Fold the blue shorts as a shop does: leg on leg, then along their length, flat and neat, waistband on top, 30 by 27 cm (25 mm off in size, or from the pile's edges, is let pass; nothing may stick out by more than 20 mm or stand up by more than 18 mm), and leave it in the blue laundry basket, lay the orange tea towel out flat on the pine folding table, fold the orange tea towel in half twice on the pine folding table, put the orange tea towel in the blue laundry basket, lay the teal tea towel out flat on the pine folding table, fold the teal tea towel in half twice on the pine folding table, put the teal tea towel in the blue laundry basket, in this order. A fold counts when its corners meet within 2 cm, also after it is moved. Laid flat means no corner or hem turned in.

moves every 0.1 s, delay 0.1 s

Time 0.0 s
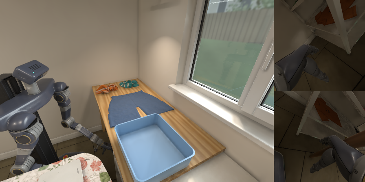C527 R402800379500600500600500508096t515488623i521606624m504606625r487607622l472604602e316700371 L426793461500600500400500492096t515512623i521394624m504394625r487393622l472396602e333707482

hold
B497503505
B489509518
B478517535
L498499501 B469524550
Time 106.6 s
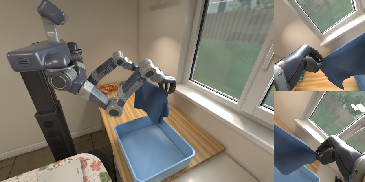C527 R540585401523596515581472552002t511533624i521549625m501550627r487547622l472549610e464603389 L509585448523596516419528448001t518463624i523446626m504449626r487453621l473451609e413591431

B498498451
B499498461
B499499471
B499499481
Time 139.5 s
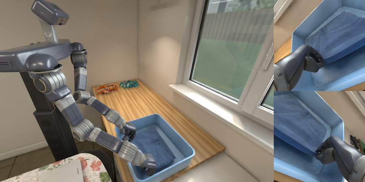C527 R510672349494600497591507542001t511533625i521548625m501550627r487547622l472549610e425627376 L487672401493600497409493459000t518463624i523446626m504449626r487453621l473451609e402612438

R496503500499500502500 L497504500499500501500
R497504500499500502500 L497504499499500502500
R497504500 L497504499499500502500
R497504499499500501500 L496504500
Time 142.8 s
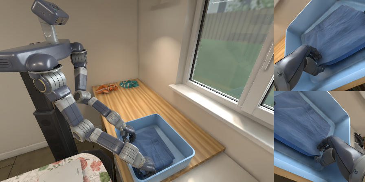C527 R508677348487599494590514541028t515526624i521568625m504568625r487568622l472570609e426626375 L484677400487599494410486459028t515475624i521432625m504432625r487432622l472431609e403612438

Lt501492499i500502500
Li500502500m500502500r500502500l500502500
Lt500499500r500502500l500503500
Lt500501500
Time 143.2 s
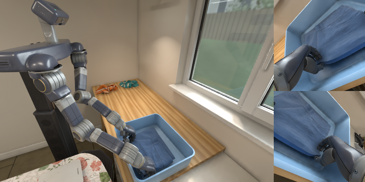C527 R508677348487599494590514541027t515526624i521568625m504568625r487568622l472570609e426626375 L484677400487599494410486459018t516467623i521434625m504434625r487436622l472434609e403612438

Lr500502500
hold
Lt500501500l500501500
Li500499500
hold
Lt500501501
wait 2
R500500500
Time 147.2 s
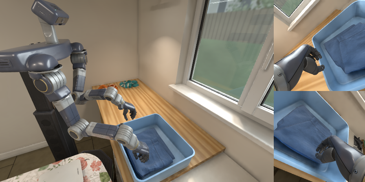C527 R499665364485599493590517541003t515539624i521557625m504556625r487556622l472559609e415630381 L486642422498600499409498459026t515473625i521433625m504433625r487433622l472430609e394617443

R488507517499500502500t500497501i500500501m500501500 L496493525
R488508517499500502500t499495502m500501500 L496493526501500499500e496505507
R488508517499500502500 L496494526
R489508516499500502500 L496494524
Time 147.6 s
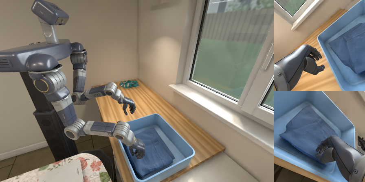C527 R495668370482598491589520541004t515538624i521557626m504557625r487556622l472559609e411631382 L485640432499600500409499459026t515473625i521433625m504433625r487433622l472430609e393620446

R494504510 L497497516
R498501503 L499499506
hold
hold
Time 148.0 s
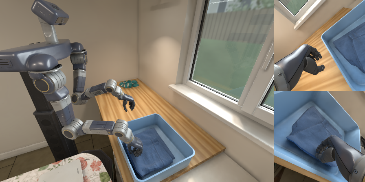C527 R492671375480598491589522540005t515537625i521556626m504557625r487556622l472559609e408632383 L484638439500600500409499459026t515473625i521433625m504433625r487433622l472430609e392621448

hold
hold
R498502501
R497507500
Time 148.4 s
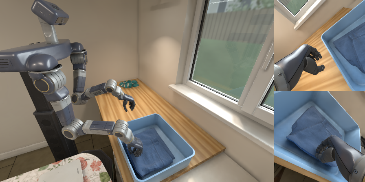C527 R492671374480598491589522540005t515537625i521556626m504557625r487556622l472559609e407632383 L484638439500600500409500459026t515473625i521433625m504433625r487433622l472430609e392621448

R497510500
R497511500
R496513499
R497513499
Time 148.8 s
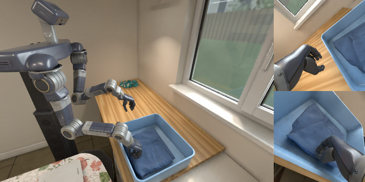C527 R491677374480598491589522541005t515537625i521556626m504557625r487556622l472559609e406632383 L484638439499600500409500459026t515473625i521433625m504433625r487433622l472430609e392621448

R497511500
R497508500
R496507499i500502500m500501501
Rr500501500
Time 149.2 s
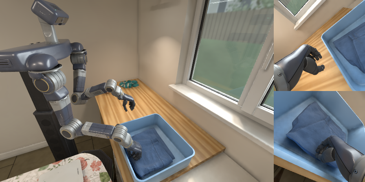C527 R491679374481598491589521541003t515537625i521554625m504555624r487556622l472559609e405632383 L484638439500600500409500459026t515473625i521433625m504433625r487433622l472430609e392621448

Ri500504501m500502502
Rr501502500
Ri500505502
Rm500503503r500502500
Ri501506502m500504503
Rm500504502
Ri501506502
R496506500i500507502m500505502r500501501
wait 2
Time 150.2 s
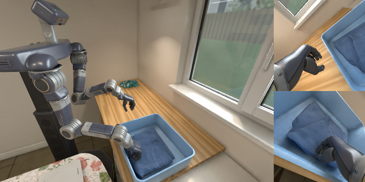C527 R491679374481598491589521540004t515537625i521555625m504556625r488558622l472559609e405632383 L484638439500600500409500459026t515473625i521433625m504433625r487433622l472430609e393621448

Ri501507502m500505502
R497506500i501507502
Ri501508502m499505502
hold
Rr499500500
R499497500
R499492501i500508503m500506503r500499500
R498489503i500506502m500504502
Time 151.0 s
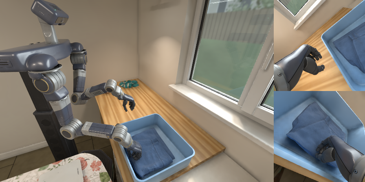C527 R491677374480598491589522540007t515537625i521559626m504558626r487558622l472559609e405632383 L484638439500600500409500459026t515473625i521433625m504433625r487433622l472430609e393621448

R498486504i500502501
R497486507i500497499m500498499
R496487512i500494498m500496498
R494490515
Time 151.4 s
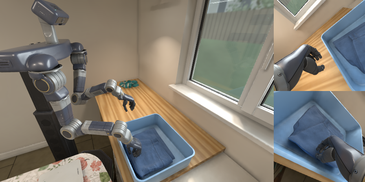C527 R490672377480598491589522540008t515537625i521560626m504559626r487557622l472559609e405632383 L484638439500600500409500459026t515473625i521433625m504433625r487433622l472430609e392621448

R493494515i500497499
R492498516
R492500516i500499500m500499500
R493501513
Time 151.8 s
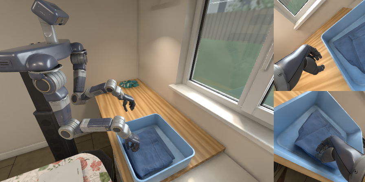C527 R487670384480598491589522540005t515537625i521557625m504557626r487557622l472559609e402632384 L484638439499600500409500459026t515473625i521433625m504433625r487433622l472430609e392621448

hold
hold
hold
R499500500
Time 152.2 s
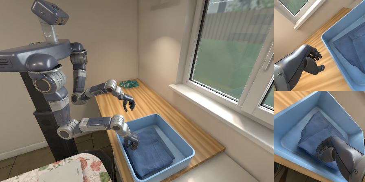C527 R487671385480598491589522541005t515537625i521556626m504556626r487557622l472559609e401632384 L484638439500600500409500459026t515473625i521433625m504433625r487433622l472430609e392621448

hold
R499500500
R499500500
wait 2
R498504500
R497512500
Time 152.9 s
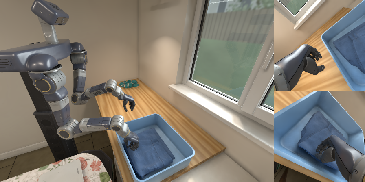C527 R487671385480598491589522540005t515537625i521556626m504556626r487557622l472559609e400632384 L484638439499600500409500459026t515473625i521433625m504433625r487433622l472430609e392621448

R495517500
R495518500
R496515500
R497510500
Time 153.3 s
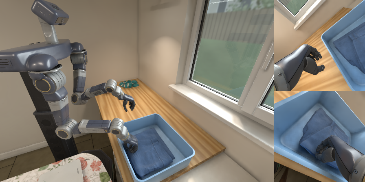C527 R485678384480598491589522541005t515537625i521556625m504556625r487557622l472559609e398632384 L484638439500600500409500459026t515473625i521433625m504433625r487433622l472430609e392621448

R496507500
Ri500503501
Rm500503501r500501500
Ri500505501
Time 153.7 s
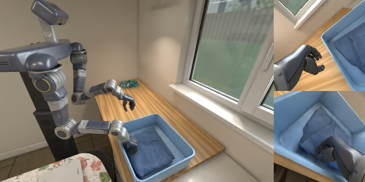C527 R485679385481598491589521540002t515537625i521553624m504555624r488556621l472559609e397632384 L484638439500600500409500459026t515473625i521433625m504433625r487433622l472430609e393621448

hold
Ri500506502m501504502
R497505500
Ri500506503r500502500
Rm500504503
Ri500507503m500505503
Ri501508502
Ri501509502m499505503r500500501
hold
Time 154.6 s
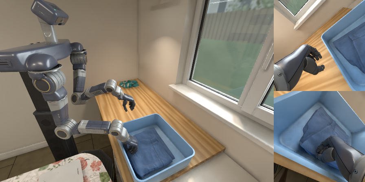C527 R485679384481598491589521540003t515537625i521554625m504555625r488557622l472559609e397632384 L484638439500600500409500459026t515473625i521433625m504433625r487433622l472430609e393621448

Ri501510502m499506503
hold
R498501500r499500500 L498499503
R500492501i500510503 L495498509
R501486503m500505502 L493497514
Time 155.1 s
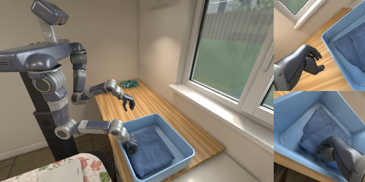C527 R485678384480598491589522540008t515537625i521560626m504559627r487557622l472559609e398632384 L484638440500600500409500459026t515473625i521433625m504433625r487433622l472430609e392622449

R501483506 L492496516
R499483508i500498500m500499499r501500500 L490496517500500499500
R496486510i500493498m500496498 L490496517
R494489512i500493498 L490497518
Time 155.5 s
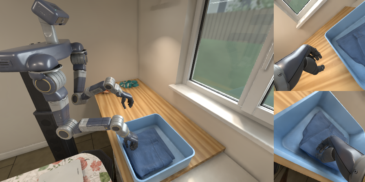C527 R485671388480598491589522540009t515537625i521561627m504559627r488557622l472559609e399632384 L480637448500600500409500459026t515473625i521433625m504433625r487433622l472430609e390624454

R493492515i500495499 L491497517
R493495516 L492497517
R492498516i500499500 L492497517
R491501517 L491497516
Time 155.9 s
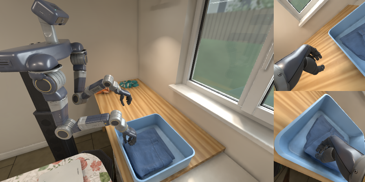C527 R483669394480598491589522540005t515537625i521557626m504557626r488557622l472559609e396632383 L477635455500600500409500459026t515473625i521433625m504433625r487433622l472430609e389627459

R490503517 L491497515
R491502514 L493498512
R495501507
hold
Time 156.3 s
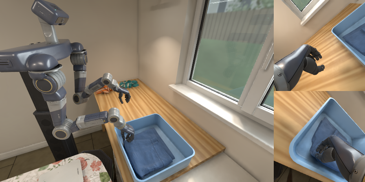C527 R480670400480598491589522541005t515537625i521556626m504557626r488557622l472559609e394632383 L475635460500600500409500459026t515473625i521433625m504433625r487433622l472430609e388628463

hold
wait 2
L499500500
hold
hold
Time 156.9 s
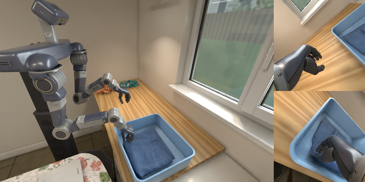C527 R480670400480598491589522540005t515537625i521556626m504557626r488557622l472559609e394632383 L475635459500600500409500459026t515473625i521433625m504433625r487433622l472430609e388628463

R499501500
R498506500
R497512500
R496515499
R496516499
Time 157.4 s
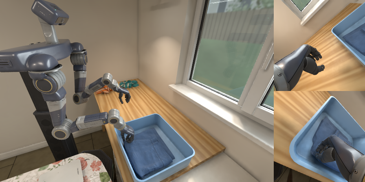C527 R479674399480598491589522541005t515537625i521556626m504557626r488557622l472559609e392632383 L475635459500600500409500459026t515473625i521433625m504433625r487433622l472430609e388628463

R497516499
R497514499
R497511499
R497508500 L499500500
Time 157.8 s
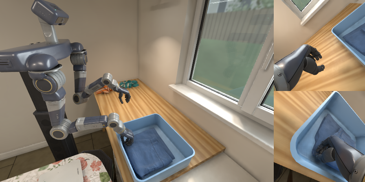C527 R479679399481598491589521540004t514536625i521554625m504555624r488557622l472559609e390632383 L475635459500600500409500459026t515473625i521433625m504433625r487433622l472430609e388628463

R497505500t502502499
Ri500504501
Rt503503499i500505501m500504502r499501500
hold
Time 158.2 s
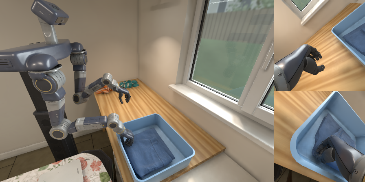C527 R479679399481598491589521540003t514537624i521554624m504554624r487556621l472559609e390632383 L475635459500600500409500459026t515473625i521433625m504433625r487433622l472430609e388628463

Rt503504499i501506501m500505502
Ri501506502r500502501
Rt503502500m500505503
Rt502501500m500504502r500499501l500498500
R497506501t501504499i500501500m500501501r500496500l500495500
R497506501t500505499i500499500m500500501r500495500l500495500
Rt500504499i500501500m500501501
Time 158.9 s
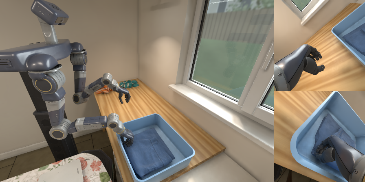C527 R479679399481598491589521540000t515539624i521554624m504553624r487553621l472555609e390632383 L475635459500600500409500459026t515473625i521433625m504433625r487433622l472430609e388628463

hold
Rt501503499m500502501r500499500l500499500
Rt501502499i500502501
R499498500500500500500t501501500
R500490500500500501500i500503502
